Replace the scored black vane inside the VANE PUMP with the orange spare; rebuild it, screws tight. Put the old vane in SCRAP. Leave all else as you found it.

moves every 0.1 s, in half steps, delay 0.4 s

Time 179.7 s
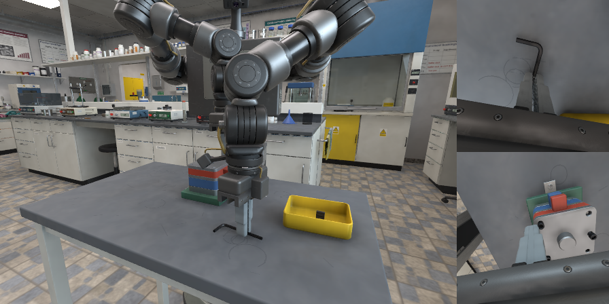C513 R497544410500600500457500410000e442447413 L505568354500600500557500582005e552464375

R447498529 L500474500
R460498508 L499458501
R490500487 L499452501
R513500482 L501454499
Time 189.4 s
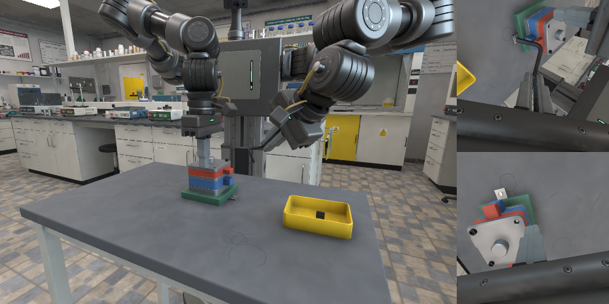C513 R483544389500600500457500410000e432448413 L519529380457564564464423553005e596465379

R470500515 L508486520514466520500
R494498489 L508486520514468520500
R530498468 L511488514512468521500
R554500470 L513490510512468521500
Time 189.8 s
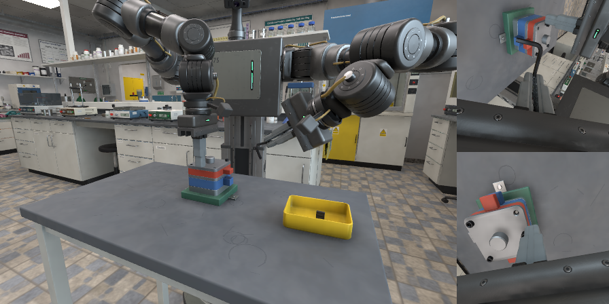C513 R479544391500600499456499410000e428447414 L521527383436550558463413534005e615477387

R540502492 L514490512511468523500
R508500514 L511486514508468523500
R484498521 L510484516507466524500
R476498518 L508484514505466523500
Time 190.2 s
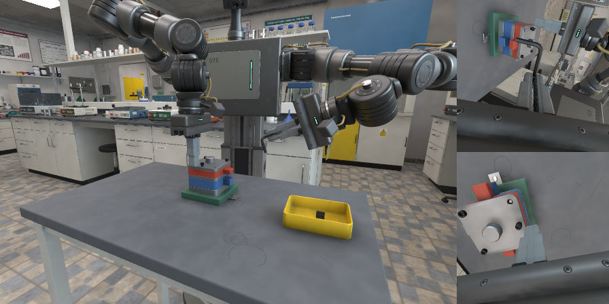C513 R477544390501600500456500410000e427447414 L522524387418535545469406517005e630486399

R461498526 L513486513505468523500
R453498535 L511486514503470523500
R467498515 L507488516501476518500
R493498490 L504490513500482514500
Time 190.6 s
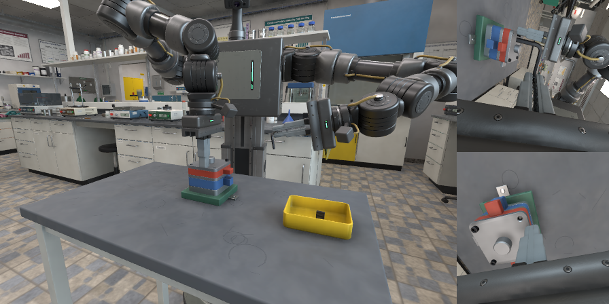C513 R482544390501600499457500410000e431448413 L525522390405518526482402505005e641490412

R529500469 L504496504500490508500
R554502470 L506502497
R540502489
R508500514
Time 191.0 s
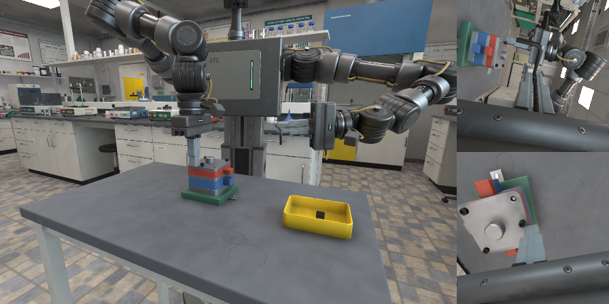C513 R476544393500600499456500410000e424447414 L527519391400505508495400500005e648491422

R484498524
R476498521
R463498525
R453498535
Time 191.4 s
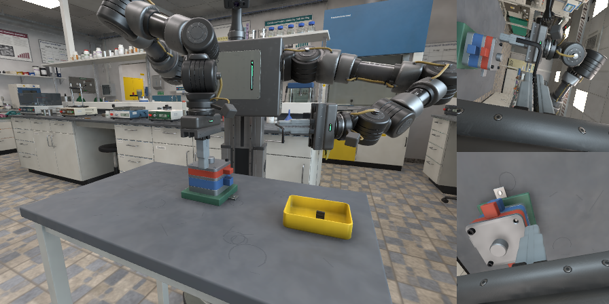C513 R483544388500600500457500410000e432448413 L529519392400500501500400500005e649491424

R467498515
R492498491
R529500469
R554502470e561500491
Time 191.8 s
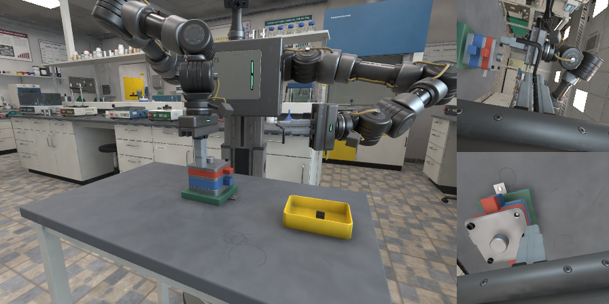C513 R479544391501600499456499410000e427448414 L529519391400500501500400500005e649491424

R541500491
R510498516
R484498524
R474500519
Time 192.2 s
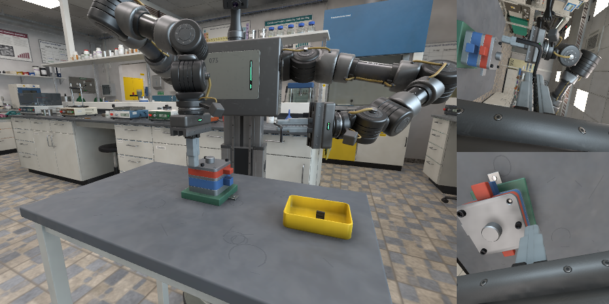C513 R477544391501600499456500410000e427448414 L528518393400500501500400500005e648491423

R460500525
R449500533
R463500519 L493496507
R489498491
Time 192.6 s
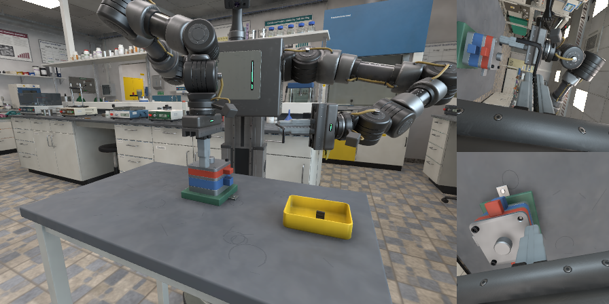C513 R483544390500600499457500410000e431448413 L529519392400500502500400500005e649491424

R529498469 L501500501
R556502468
R543502492
R510500516
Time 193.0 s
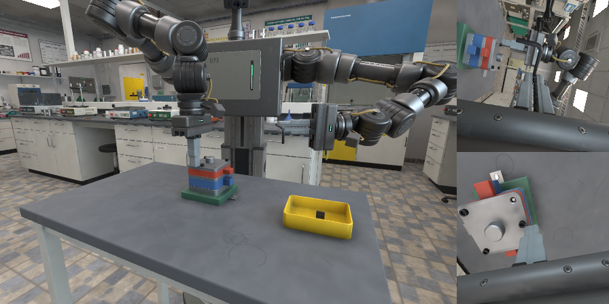C513 R475544393501600499456499410000e424447415 L528519392400500502500400500005e648491423

R483498522
R474498519
R460500525
R449500533
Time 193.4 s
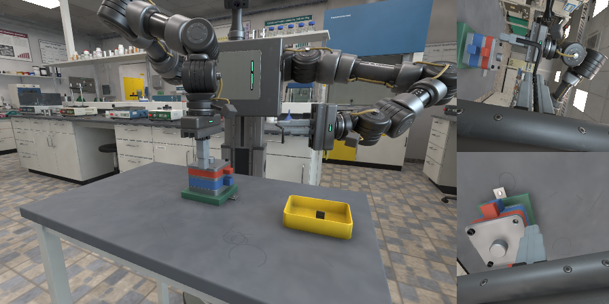C513 R482545388500600500457500410000e432448413 L528519392400500501500400500005e648492423

R462498518
R485498496
R500498483
hold
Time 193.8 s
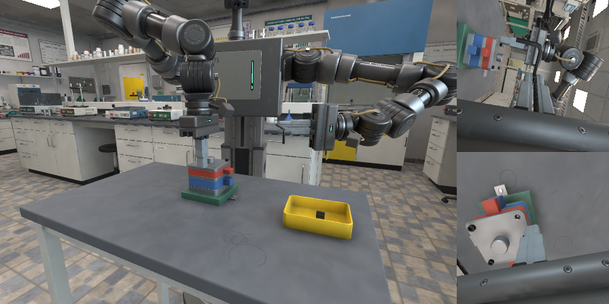C513 R480545391501600498456499410000e427448414 L529519391400500501500400500005e649491424

hold
hold
hold
hold
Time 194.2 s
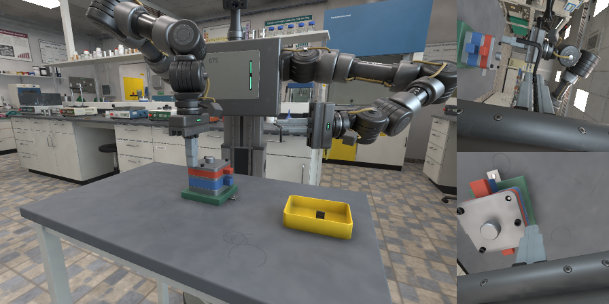C513 R475544392501600499456500410000e425448414 L528518393400500501500400500005e648491423

L501498501
hold
hold
hold
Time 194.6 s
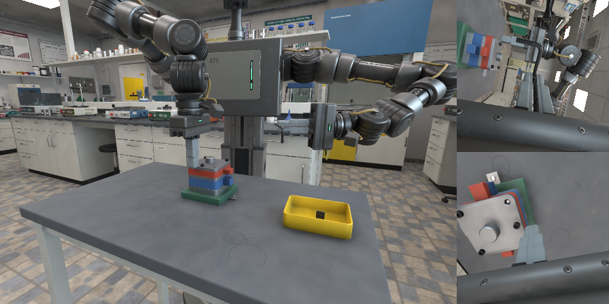C513 R475544391500600500457500410000e425448414 L528519392400500501500400500005e648491423

R521500493
R543500486
R538500496
R514500512
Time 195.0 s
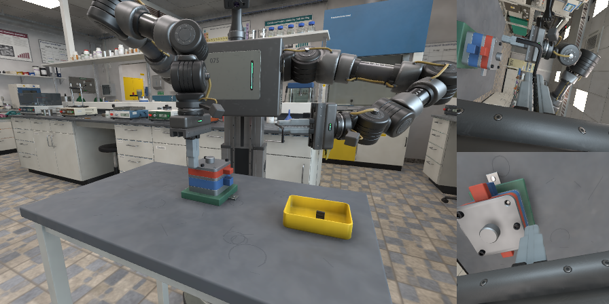C513 R475544391500600500457500410000e425448414 L528518392400500501500400500005e649491424

R488500520
R474500519
R473500521
hold
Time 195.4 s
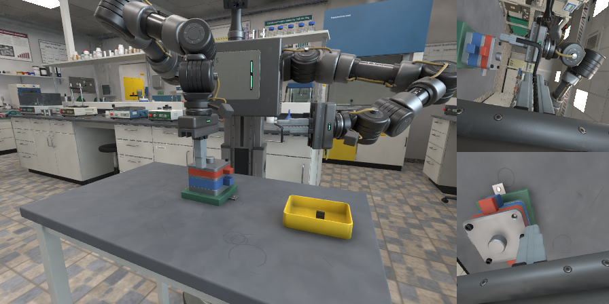C513 R481544389500600500457500410000e430448413 L528518392400500501500400500005e649491424

hold
hold
R497496503
R499490496 L499498504
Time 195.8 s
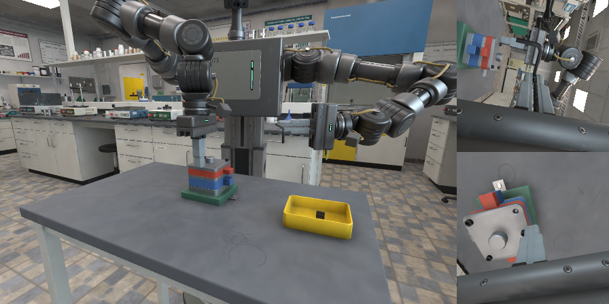C513 R479544391501600499456499410000e427448414 L528519392400500501500400500005e649491424

R499476496
R500464497501502501522
R503448497501516501500
R507436499500536500500 L497500500
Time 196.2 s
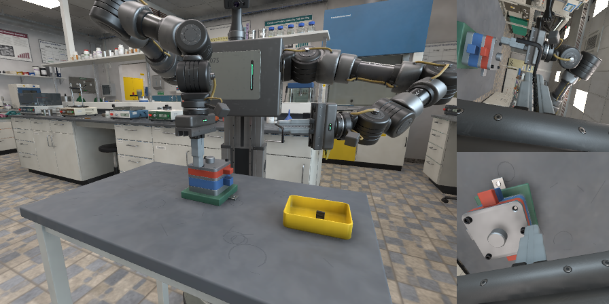C513 R478544391501600499456499410000e427448414 L528519392400500501500400500005e649491424

R511430500500562500500e504460513 L484500504
R514432500500582500500e513454516 L463498508
R517432497500596500500e520450517 L432500513
R518432496500600500500e522444523 L404500518
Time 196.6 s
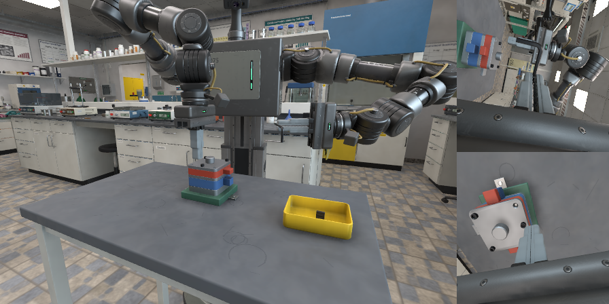C513 R479537391500600500453500412006e427444415 L528518393400500501500400500005e649491424

R517440497500588500500e520454520 L385500522
R511456500500570500500e515466516 L381500524
R506482500501546499500e511482509 L381500524
R503504500500522500500e508492503 L389498521
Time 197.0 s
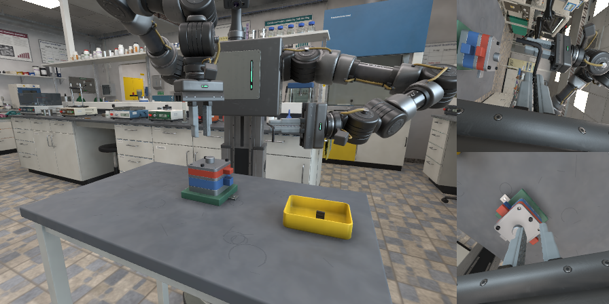C513 R481525390500600500419500441022e429434418 L523518394400500502500400500005e645495420

R503512500500508500500 L416500517
R500506500 L448500509
L477500505
hold
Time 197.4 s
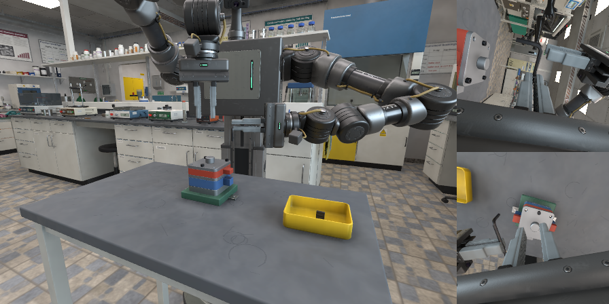C513 R484513390500600500400500498022e433427422 L497518399400499502501400500005e628509406

hold
L500500500
hold
hold
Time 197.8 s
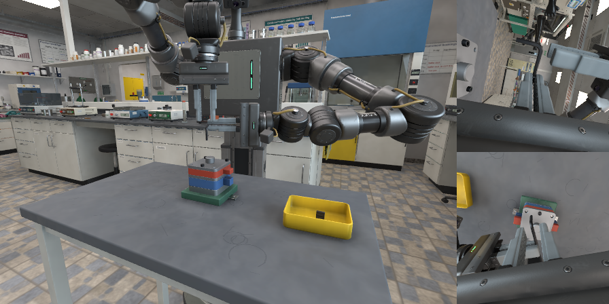C513 R484515390500600500400500502022e433427421 L484518401400500502500400500005e617516400

L500500500
L500500497
hold
L500500500
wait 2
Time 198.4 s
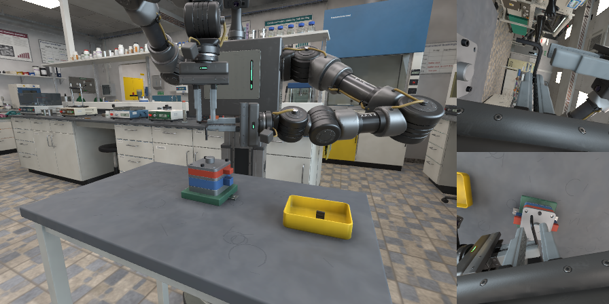C513 R484515390500600500400500502022e433427421 L484518401400500501500400500005e617516400

R500514500
R501530499
R500540497
R500536497
R500522500
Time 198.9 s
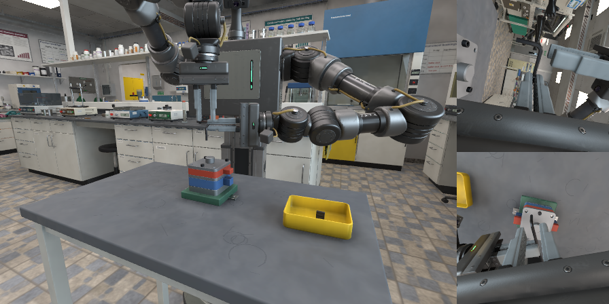C513 R484515390500600500400500501022e433427421 L484518401400500501500400500005e617516400

hold
hold
R500500500500500500478
hold
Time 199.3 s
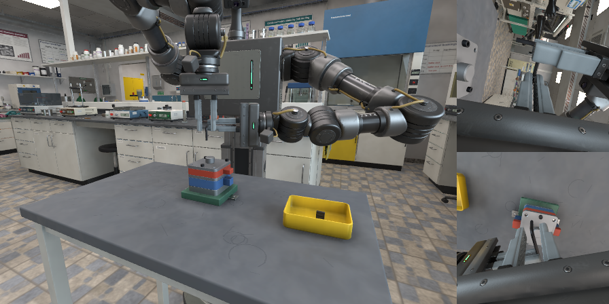C513 R485522389500600500400500502022e433431419 L484519401400500501500400500005e617516400

hold
hold
hold
hold
